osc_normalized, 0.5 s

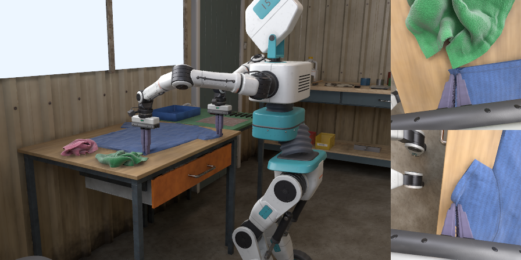R 434 -150 815, 0 0 -100, 100 0 0, 4. L 557 344 814, 1 0 -100, 100 1 1, 5. Base. Camera -550 1701 1303, 51 -83 -22, -85 -52 0

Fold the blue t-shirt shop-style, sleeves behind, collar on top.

[-0.111, -0.007, 0.085, 0.000, 0.000, 0.000, 0.98, -0.115, 0.005, 0.083, -0.007, 0.007, -0.016, 0.90, 0.000, 0.000, 0.000]
